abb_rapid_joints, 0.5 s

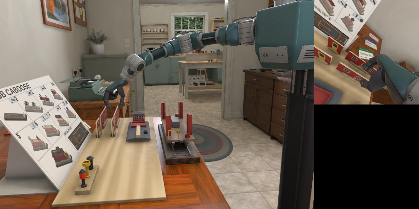R joints 82 61 -99 82 58 -46 51, 640 -384 99, 1 0 -100, 97 -23 1, 31, tips 15 24 124, 23 70 125, 6 70 126, -10 40 66, -22 39 59. Torso joints 672. Base. Camera 764 716 358, -28 -93 -23, -96 29 -3
MoveAbsJ [81.8,60.8,-98.8,82.4,57.7,-46.2,51.0], vmax, fine, tool0;
g_MoveTo 31.2;
Set_thumb [15.1,24.0,124.1];
Set_index [23.4,69.9,125.1];
Set_middle [5.9,70.5,125.7];
Set_ring [-9.9,40.4,66.1];
Set_little [-21.5,38.8,59.5];
Set_torso [672.3];
Set_base [0.0,0.0,0.0];

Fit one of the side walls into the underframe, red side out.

MoveAbsJ [77.4,59.1,-98.9,79.7,55.5,-42.6,53.0], vmax, fine, tool0;
g_MoveTo 13.8;
Set_thumb [15.7,32.2,122.8];
Set_index [23.3,65.2,124.6];
Set_middle [5.9,65.4,124.5];
Set_ring [-9.9,40.3,64.4];
Set_little [-21.1,39.3,59.1];
Set_base [0.1,0.0,0.0];
